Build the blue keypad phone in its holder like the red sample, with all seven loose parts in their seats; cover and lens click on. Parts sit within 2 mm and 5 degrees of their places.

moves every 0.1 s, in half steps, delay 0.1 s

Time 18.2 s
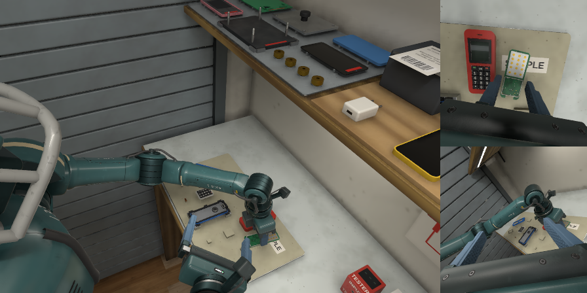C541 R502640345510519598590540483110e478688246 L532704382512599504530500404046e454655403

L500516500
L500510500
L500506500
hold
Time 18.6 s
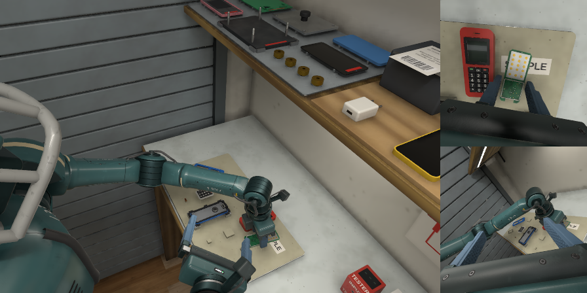C541 R502640345510519598590540483110e478688246 L532707382512599504530500404046e454656402

hold
hold
L502500499500500500488
hold
L500500500
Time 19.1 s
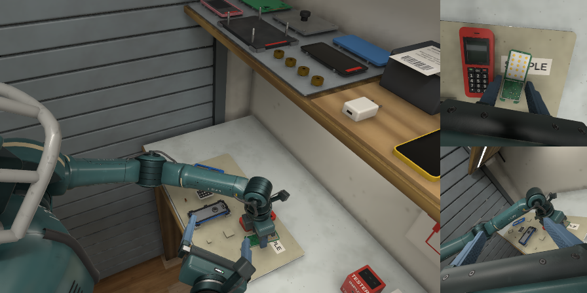C541 R502640345510519598590540483110e478688246 L533707382512599504530500404041e454656402

hold
L498494501500500500492
L500486500
L498482501
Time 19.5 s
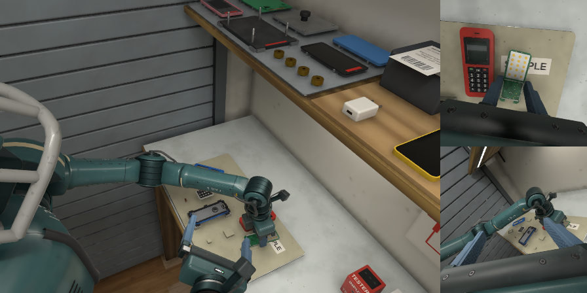C541 R502640345510519598590540483110e478688246 L532706382512599504529500404040e454655402

L492482503
L491486505
L495492504
L498498501
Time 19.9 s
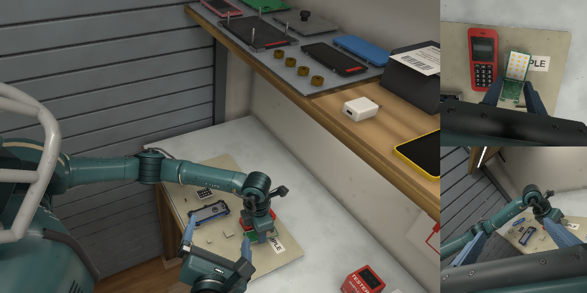C541 R502640345510519598590540483110e478688246 L531703383512599504530500404040e453655404

hold
hold
L497488502500512500500
L491478505500526500500
L485476507499542498500
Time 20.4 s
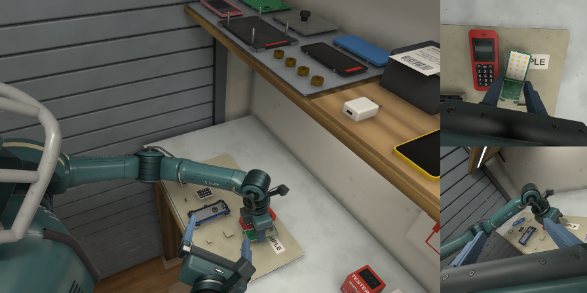C541 R502640345510519598590540483110e478688246 L530700383513599503520500402040e452654406

L480482510500556500500
L479486512500562500500
L477490510500564500500
L476492511500564500500
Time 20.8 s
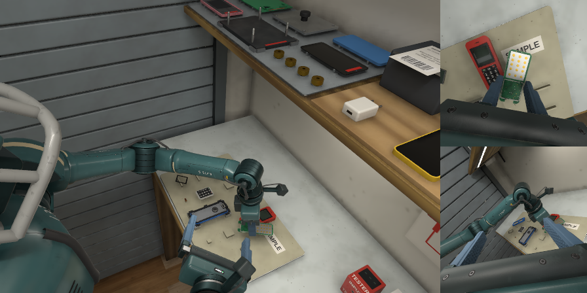C541 R502640345510519598590540483110e478688246 L526697386513599497475500403040e448651412

L476494511500562500500
L476494511500562500500
L474494513500564500500
L474496513500564500500
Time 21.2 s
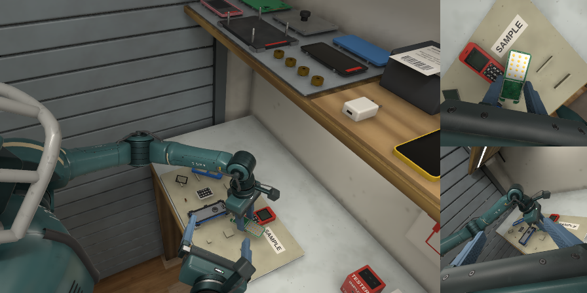C541 R502640345510519598590540483110e478688246 L520695388511599491432501426040e443649417

L474498513498564501500
L473498514498562501500
L473498514500562500500
L473500514500564500500e483500511
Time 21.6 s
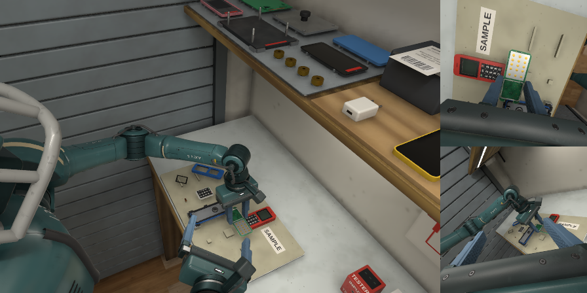C541 R502640345510519598590540483110e478688246 L514695391505599487406500466040e440647421

L471500515500564500500
L471500515500562500500
L472500517500562500500
L472502517500564500500
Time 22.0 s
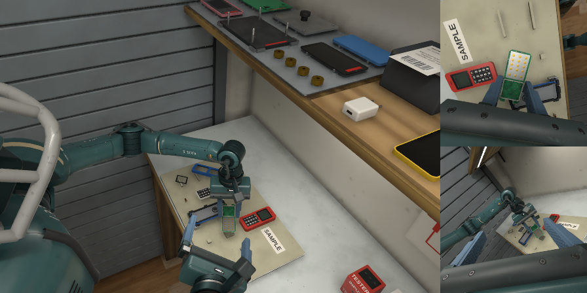C541 R502640345510519598590540483110e478688246 L508695395499599486401501514040e436646423

L474504518500564500500
L474504518500564500500
L472504519500562500500
L472506519501562502500
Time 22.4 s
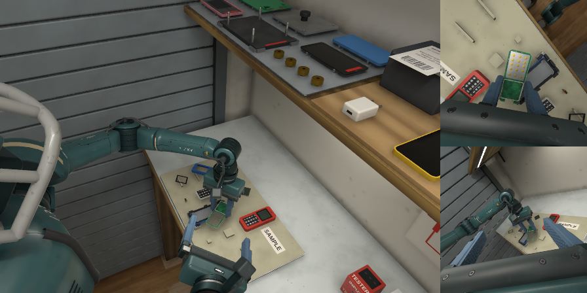C541 R502640345510519598590540483110e478688246 L502696399493599488419501559040e433645426

L475506520501562502500
L480508516500552500500
L484510512500540500500
L489512509500528500500
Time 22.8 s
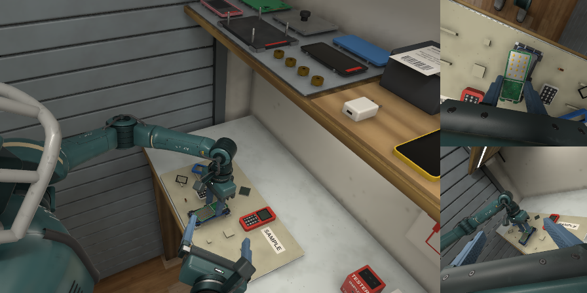C541 R502640345510519598590540483110e478688246 L497697403489599493449501586040e431644427

L494510505500516500500
L497506502500508500500
hold
hold
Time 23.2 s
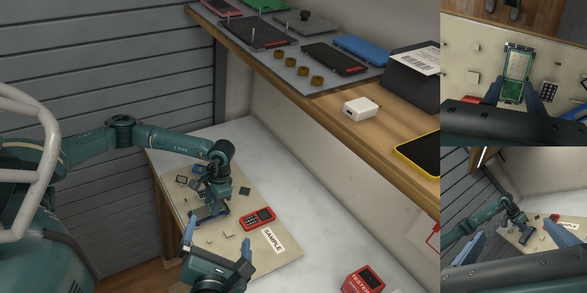C541 R502640345510519598590540483110e478688246 L496699403488599494456501590040e430644428

L500504500
L500508500
L500508500
L500504500
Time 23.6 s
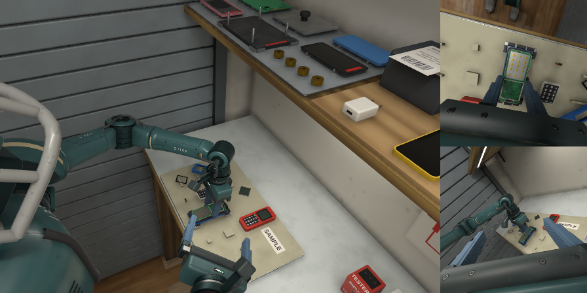C541 R502640345510519598590540483110e478688246 L496700403488599493456501590040e430644428

L500502500
hold
hold
L500500500500500500510
L500500500500500500506
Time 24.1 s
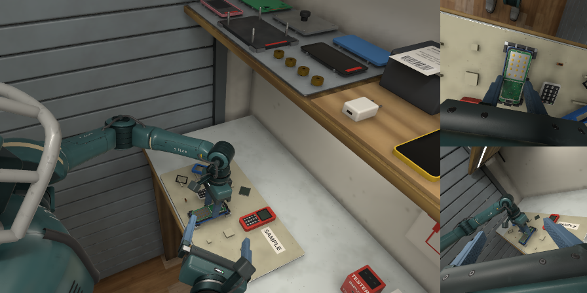C541 R502640345510519598590540483110e478688246 L496700403488599493456501590042e430645427

L500498500
L500492500
L500484500
L500488500
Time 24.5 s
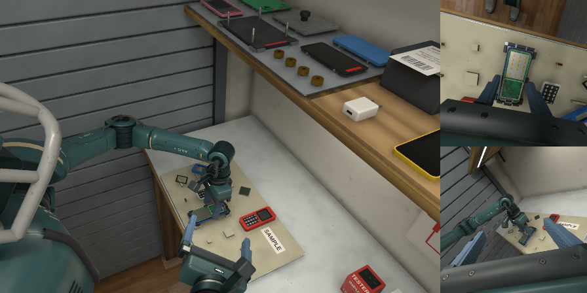C541 R502640345510519598590540483110e478688246 L496699403488599494456501590050e430644428

hold
hold
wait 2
L502500499498486501497
L504498499498468501500
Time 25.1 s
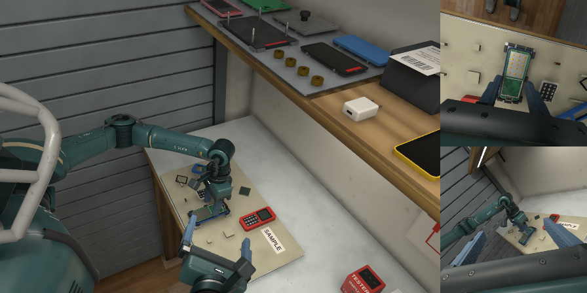C541 R502640345510519598590540483110e478688246 L496698403488599493455501589043e430644428

L508498501497452502500
L512496506498440504500
L516496508498434504500
L517498509495434504500
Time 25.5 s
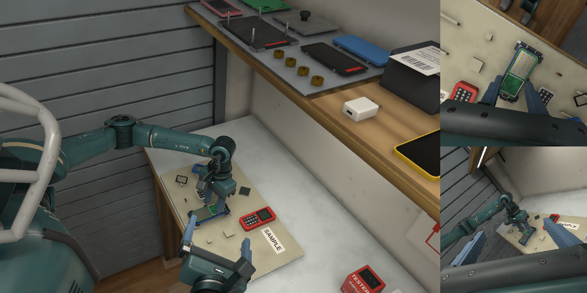C541 R502640345510519598590540483110e478688246 L498698404490599487424500565043e430645427

L519498511494434502500
L520500512496432501500
L522500515496432501500
L522500515496434501500
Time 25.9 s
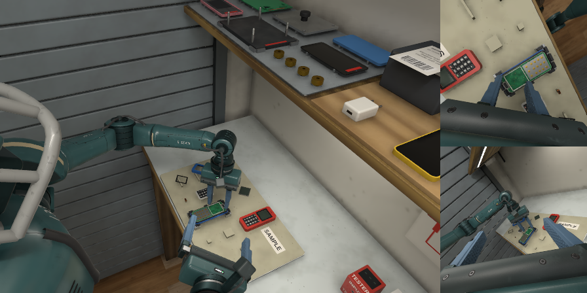C541 R502640345510519598590540483110e478688246 L503697407497598479402501518043e430646427

L522498515494434499500
L522500515496434498500
L522500518496434498500
L523500520496432498500
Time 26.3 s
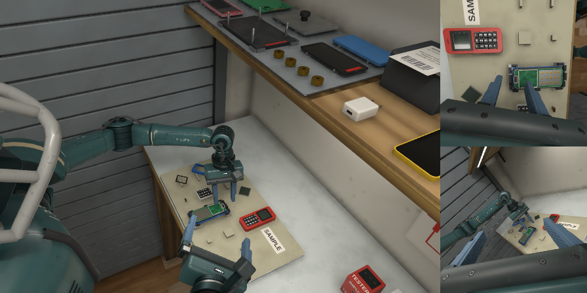C541 R502640345510519598590540483110e478688246 L508697410508597477405501468043e428647428

L523500520495432497500
L523502520496434495500
L520502520496434495500
L520502520496432495500
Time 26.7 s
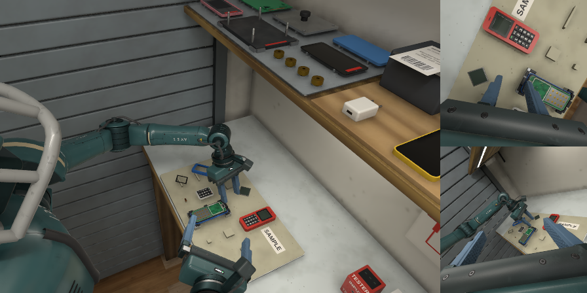C541 R502640345510519598590540483110e478688246 L513698415522596481434501425043e425648428

L520502522499432496500
L520502522499434496500
L519502521498434494500
L517504522499432493500e504516492
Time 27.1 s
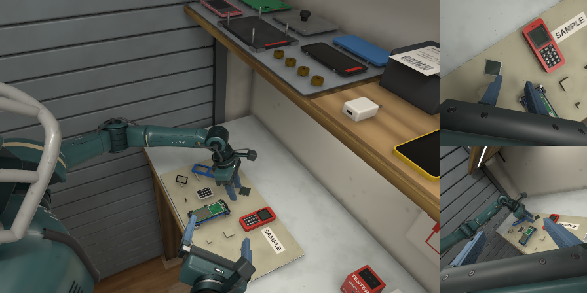C541 R502640345510519598590540483110e478688246 L517698419532595494479500402043e425649428

L516504520501432494500
L516504518501434494500
L516504520501434494500
L513506520502432496500
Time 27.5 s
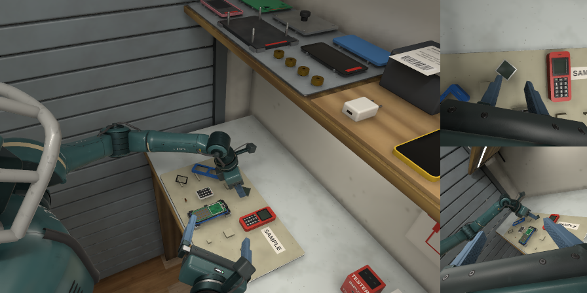C541 R502640345510519598590540483110e478688246 L521699424535593511530500405043e428652425

L512506519503432495500
L512506516505434496500
L510508515505432496500
L508508514505434496500
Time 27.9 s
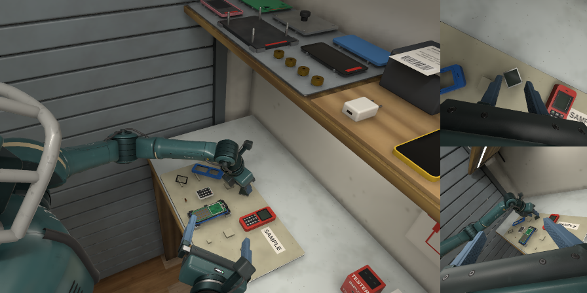C541 R502640345510519598590540483110e478688246 L524700428527592530573500432043e435654420

L505510509505444496500
L502508506503456498500
L501506504503470500500
L500504503503482500500
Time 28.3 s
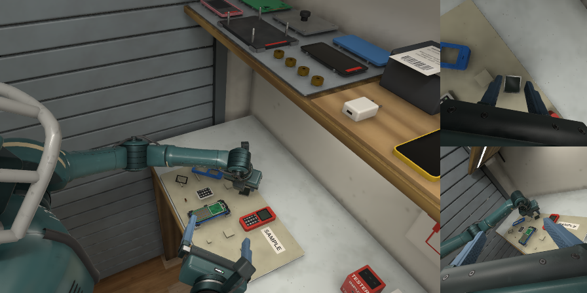C541 R502640345510519598590540483110e478688246 L524702430515590541594500466043e442655415

Le503494500
hold
L500500500500500500500
hold
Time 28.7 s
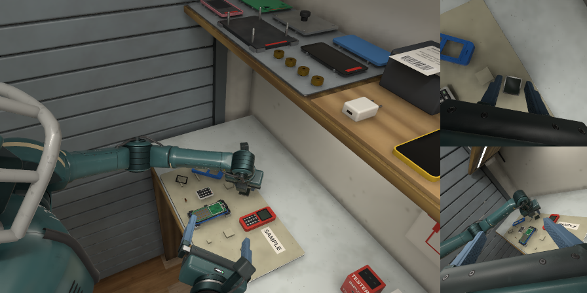C541 R502640345510519598590540483110e478688246 L524703430512590542596501471043e443654415

hold
hold
L500510500
L500518500
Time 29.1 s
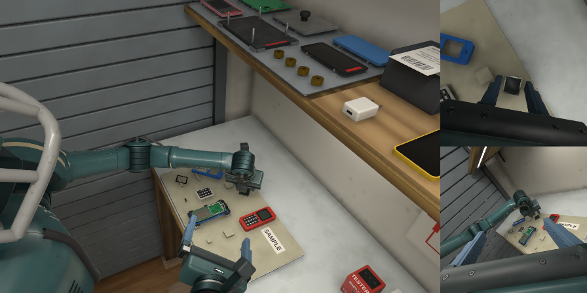C541 R502640345510519598590540483110e478688246 L524704430512590542596501471043e443655414

L500518500
L500512500
hold
hold
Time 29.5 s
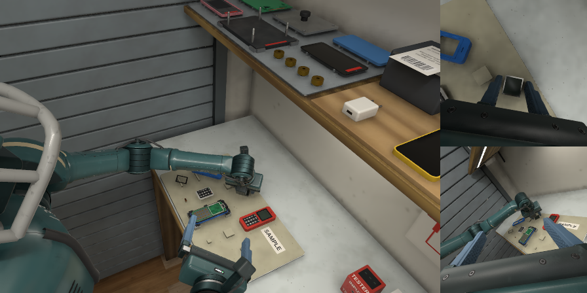C541 R502640345510519598590540483110e478688246 L524706430512590542596501471043e443655414

hold
L500502500500500500489
hold
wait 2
L498496501
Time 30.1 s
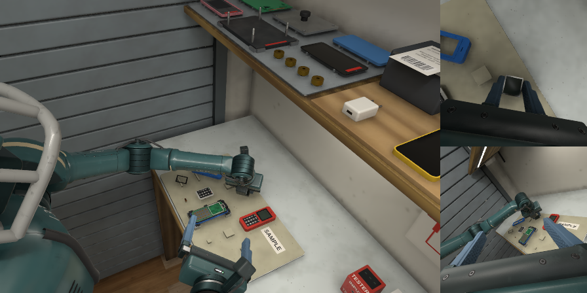C541 R502640345510519598590540483110e478688246 L525706430513590542596500471035e443656414

L498488501500500500497
L498480497
L492480493
L493486495
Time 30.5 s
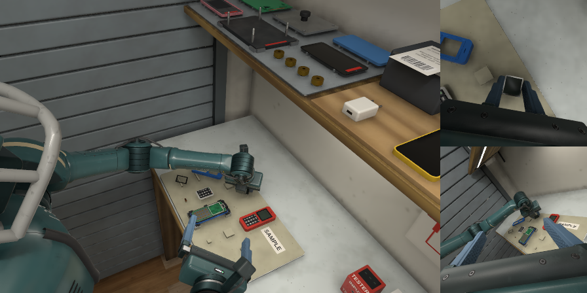C541 R502640345510519598590540483110e478688246 L524703429513590542596500471035e442655415

L498494497
hold
hold
L500500500
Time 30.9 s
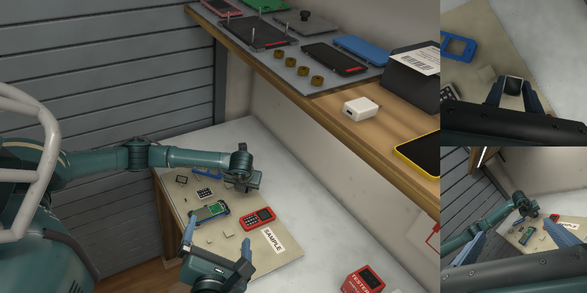C541 R502640345510519598590540483110e478688246 L523702429513590542596500471035e442655415

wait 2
L495486494500510500500
L486474486500522500500
L471470472500534500500
L458474457500544500500
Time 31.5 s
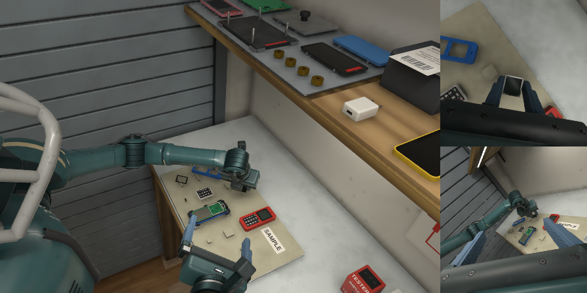C541 R502640345510519598590540483110e478688246 L520697425519590540590500456035e436654420

L449482448500548500500
L447492445498548501500
L447500445498548501500
L448506447498548501500
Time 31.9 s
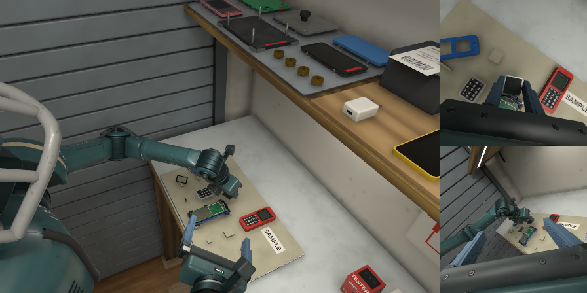C541 R502640345510519598590540483110e478688246 L509695414533589530568500427035e422653427

L458510457498542501500
L470512468500532500500
L484514480500522500500
L493512491498514501500
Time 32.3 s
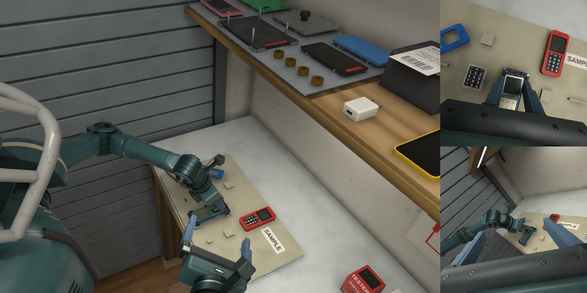C541 R502640345510519598590540483110e478688246 L502697406539589521547500412035e413653430

L499508498498508501500
hold
hold
hold
L499502498502498499500
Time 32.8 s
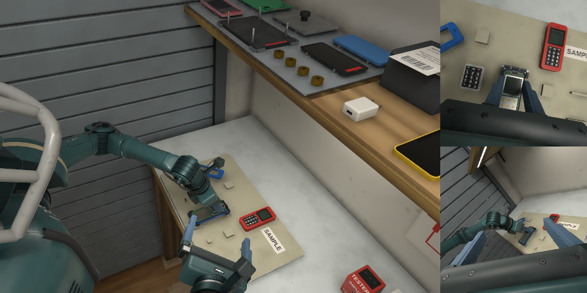C541 R502640345510519598590540483110e478688246 L501698406540590519544500410035e413653430

L499506498503498500500
hold
L498504501
hold
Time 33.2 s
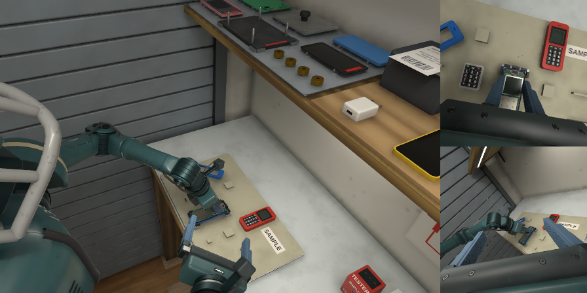C541 R502640345510519598590540483110e478688246 L501699406539590521545501411035e413653430

hold
hold
L503500500499500498500
L503500500496500498500
hold
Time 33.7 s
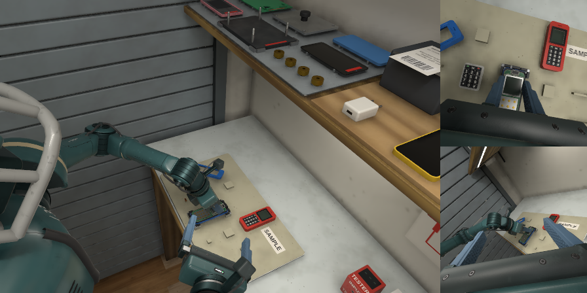C541 R502640345510519598590540483110e478688246 L501699406540590519545500411035e412653430

hold
hold
L500500500500500500506
hold
hold
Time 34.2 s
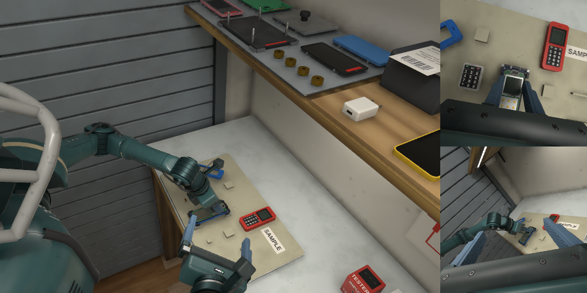C541 R502640345510519598590540483110e478688246 L501699406540590519545499411041e412653430

hold
L500496500
L500488500
L500486500
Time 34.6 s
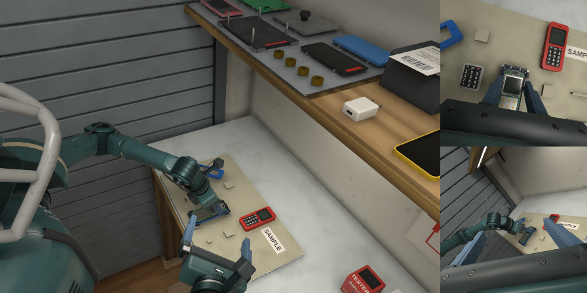C541 R502640345510519598590540483110e478688246 L501698406540590519545499411041e412653430

L500492500
hold
hold
L492496516
